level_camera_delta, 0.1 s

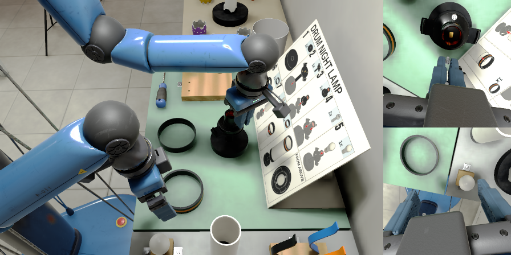R -89 551 282, 16 98 7, 37 0 -93, 94. L 97 605 500, -6 99 9, 87 0 50, 8. Base. Camera 1554, -4 78 62, 100 5 0

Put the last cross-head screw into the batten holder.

R500500501 L499506502499500499492
